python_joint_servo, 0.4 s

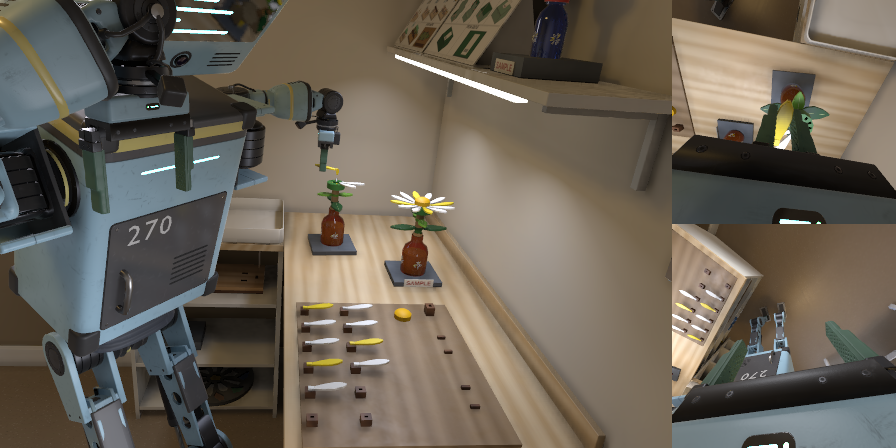R joints 129 46 -65 118 128 -116 85, 302 -206 520, 0 0 -100, 0 -100 0, 110. L joints 100 143 -85 86 94 -94 158, -81 745 295, -2 -2 -100, -58 81 -1, 19. Torso joints 484. Base. Camera 828 -592 733, -50 79 -36, 83 56 7
right.servo_j([2.249, 0.799, -1.132, 2.067, 2.229, -2.022, 1.491])
right.gripper.move(0.110)
left.servo_j([1.750, 2.502, -1.487, 1.493, 1.637, -1.633, 2.758])
left.gripper.move(0.019)
torso.move(0.484)
base.move(0.000, 0.000, 0.000)

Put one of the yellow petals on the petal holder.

left.servo_j([1.780, 2.507, -1.554, 1.390, 1.611, -1.585, 2.768])
left.gripper.move(0.009)
